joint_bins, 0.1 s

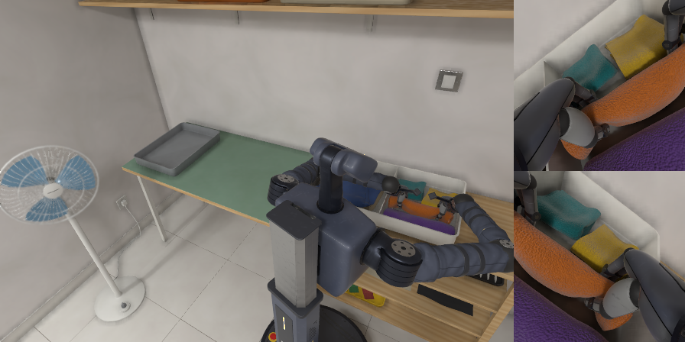R joints 79 37 -94 78 75 -37 25, 666 -133 789, -1 16 -99, 91 41 6, 13, tips 18 27 126, 21 55 127, 4 53 126, -13 48 122, -27 49 109. L joints 71 19 -87 89 33 -75 90, 618 14 788, 8 -13 -99, -98 -20 -5, 11, tips 14 -32 124, 22 -58 125, 4 -59 125, -13 -54 122, -27 -55 109. Torso joints 598. Base. Camera -549 -437 1880, 49 63 -60, 75 -66 -9

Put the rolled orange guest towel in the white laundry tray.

128 129 128 130 127 128 129 1 128 128 128 128 128 128 128 128 128 128 128 128 128 128 128 128 128 128 129 128 127 129 1 128 128 128 128 128 128 128 128 128 128 128 128 128 128 128 128 128 128 128
